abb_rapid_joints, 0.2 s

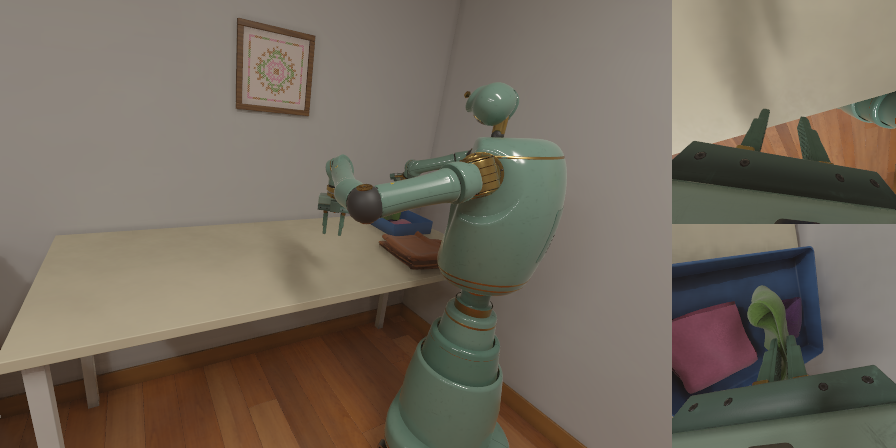R joints 95 70 -107 88 79 -62 -12, 550 -527 159, 44 -26 -86, 74 -43 51, 9. L joints 70 53 -66 108 117 -121 32, 455 269 185, 1 0 -100, -87 -50 -1, 40. Torso joints 361. Base. Camera -84 1198 564, 47 -83 -31, -85 -52 11
T_ROB_R: MoveAbsJ [94.7,70.3,-107.4,87.7,78.8,-62.5,-11.8], vmax, fine, tool0;
T_ROB_R: g_MoveTo 9.3;
T_ROB_L: MoveAbsJ [70.2,52.8,-65.6,108.3,117.2,-120.6,32.2], vmax, fine, tool0;
T_ROB_L: g_MoveTo 40.3;
Set_torso [360.8];
Set_base [0.0,0.0,0.0];

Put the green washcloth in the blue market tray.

T_ROB_R: MoveAbsJ [93.6,73.7,-107.7,95.1,70.6,-62.2,-4.2], vmax, fine, tool0;
T_ROB_R: g_MoveTo 5.1;
